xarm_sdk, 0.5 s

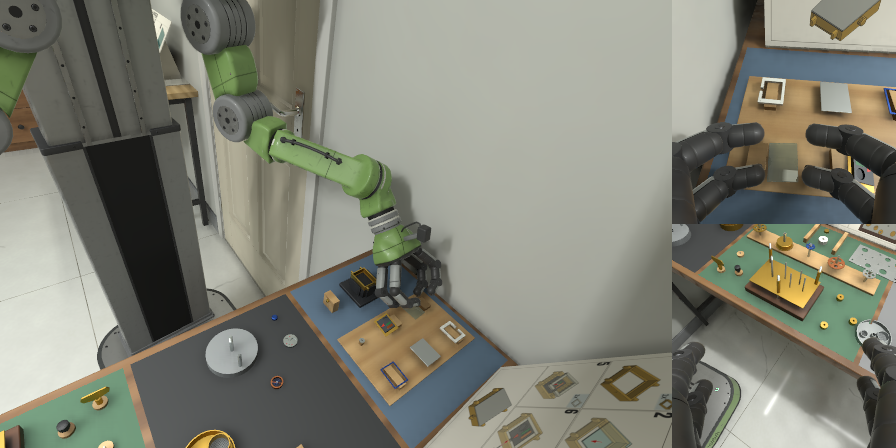R 256 -445 138, 61 28 -74, 46 -89 5, 126, tips 18 -74 147, 18 74 147, -18 74 147, -18 -74 147. L 599 289 33, 74 -2 -67, -3 -100 0, 30, tips 18 23 131, 18 -22 130, -18 -22 130, -18 22 130. Base. Camera 769 -153 527, -54 58 -61, 66 74 12
right.set_servo_cartesian([255.6, -444.6, 138.5, 176.2, -42.3, 30.2])
right.set_gripper_position(850)
right.move_thumb(18.4, -73.8, 146.7)
right.move_index(18.4, 73.6, 146.7)
right.move_middle(-18.4, 73.6, 146.7)
right.move_ring(-18.4, -73.7, 146.7)
left.set_servo_cartesian([599.1, 289.3, 32.9, 179.8, -47.9, -1.6])
left.set_gripper_position(199)
left.move_thumb(18.4, 23.1, 130.8)
left.move_index(18.4, -22.5, 130.2)
left.move_middle(-18.4, -22.5, 130.2)
left.move_ring(-18.4, 22.4, 130.2)
base.move(0.0, 0.0, 0.0)

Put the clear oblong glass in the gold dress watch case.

right.set_servo_cartesian([255.2, -444.8, 138.5, 176.2, -42.3, 30.2])
left.set_servo_cartesian([598.1, 289.3, 24.4, 179.9, -48.0, -1.6])
left.set_gripper_position(201)
left.move_thumb(18.4, 22.9, 130.8)
left.move_index(18.4, -21.9, 130.4)
left.move_middle(-18.4, -21.9, 130.4)
left.move_ring(-18.4, 21.8, 130.4)
